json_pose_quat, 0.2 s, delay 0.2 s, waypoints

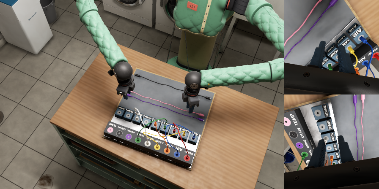R 826 -187 217, 0 4 -100, -100 0 0, 27. L 752 137 150, 22 9 -97, 82 53 23, 27. Base. Camera 1513 183 1541, -47 -19 -86, -37 93 -1
{"right": {"position": [0.826, -0.187, 0.217], "rotation": [0.016, -0.706, 0.708, 0.012], "gripper": 0.027}, "left": {"position": [0.752, 0.137, 0.150], "rotation": [0.073, 0.476, 0.871, 0.093], "gripper": 0.027}, "base": [0.000, 0.000, 0.000]}

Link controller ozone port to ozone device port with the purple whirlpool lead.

{"right": {"position": [0.756, -0.202, 0.174], "rotation": [-0.114, -0.697, 0.699, -0.114]}, "left": {"position": [0.731, 0.173, 0.127], "rotation": [-0.086, 0.593, 0.783, 0.167]}, "base": [0.000, 0.000, -0.001]}
